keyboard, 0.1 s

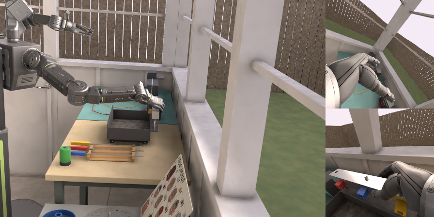R 0 578 1942, -5 67 74, 100 -2 8, 31, tips 12 16 104, 17 59 105, 3 59 105, -10 58 102, -23 68 92. L -425 241 2304, 95 28 -13, -11 -10 -99, 81, tips 13 10 103, 18 -89 104, 3 -89 105, -11 -90 102, -24 -88 86. Base. Camera 753, 2 29 96, 100 -7 0

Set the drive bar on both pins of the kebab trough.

R> f3 x15
